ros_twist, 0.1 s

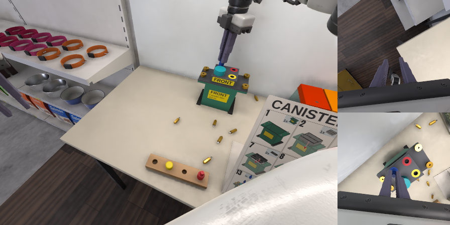R 573 -456 209, 0 0 -100, -100 6 0, 11. L 586 274 199, 0 0 -100, 36 -93 0, 34. Base. Head -23 49. Camera 141 -30 510, 61 -26 -75, -39 -92 0

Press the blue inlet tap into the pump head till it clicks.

right_twist: {linear: {x: 0.003, y: 0.002, z: -0.056}, angular: {x: 0.00, y: 0.00, z: 0.00}}
right_gripper: {position: 0.000}
left_twist: {linear: {x: 0.000, y: 0.000, z: 0.000}, angular: {x: 0.00, y: 0.00, z: 0.00}}
left_gripper: {position: 0.034}
cmd_vel: {linear: {x: 0.000, y: 0.000}, angular: {z: 0.00}}
head: {pan: 0.00, tilt: 0.00}
